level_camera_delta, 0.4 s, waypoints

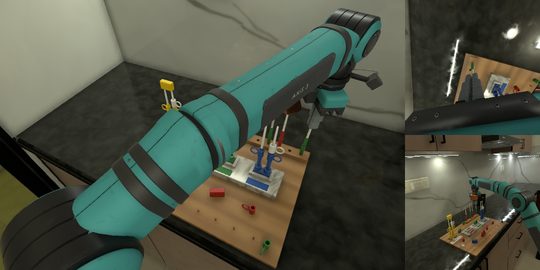R 260 428 436, 0 100 0, 0 0 -100, 3. Camera 587, -4 72 69, 100 6 0

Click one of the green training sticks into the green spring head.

R473439497500500500497
